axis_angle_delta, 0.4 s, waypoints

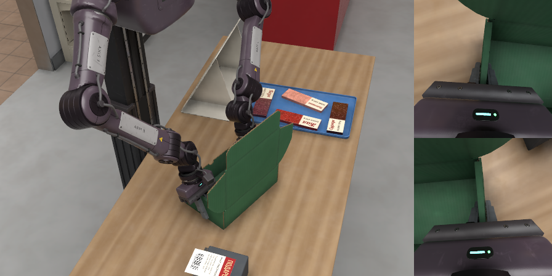R 358 -255 22, 38 -8 -92, -21 -98 0, 13. L 409 -12 22, 39 -7 -92, -19 -98 -1, 13. Base. Camera 908 -1051 1168, -42 62 -66, 85 52 -5

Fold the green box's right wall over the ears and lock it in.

right position: 0.2 -0.1 3.6; rotation: -0.52 -0.85 0.05 0.9; gripper: 4.0
left position: 0.2 0.0 4.5; rotation: 0.04 -0.72 -0.70 1.4; gripper: 4.0
base: 0.0 0.0 0.0
